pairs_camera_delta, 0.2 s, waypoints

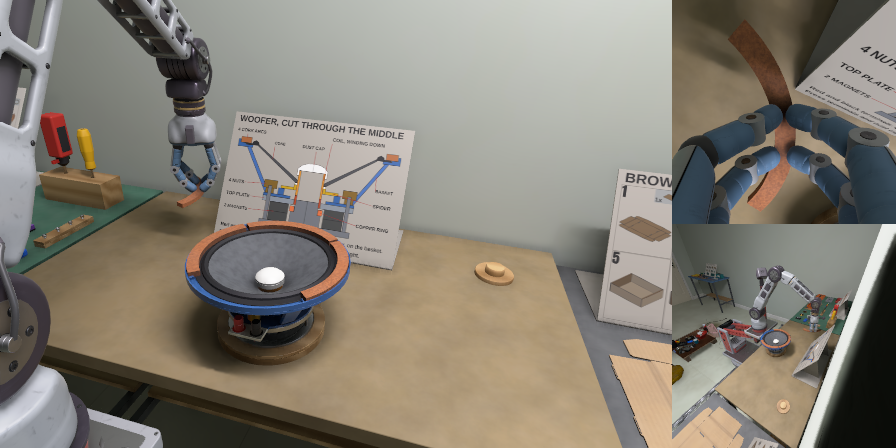R -295 -90 918, -4 87 49, 98 -6 19, 2, tips 19 -8 146, 18 9 146, -18 9 146, -18 -11 146. Base. Camera 488, 5 -89 -45

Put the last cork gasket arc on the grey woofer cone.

position x=+44 y=+32 z=-101 rotation rx=-2.7 ry=+25.7 rz=+13.4 grip=-2 thumb thumb_x=+0 thumb_y=+7 thumb_z=-3 index index_x=+0 index_y=-12 index_z=-6 middle middle_x=+0 middle_y=-12 middle_z=-5 ring ring_x=+0 ring_y=+12 ring_z=-5 | base forward=+0 left=+0 turn_left=+0.0
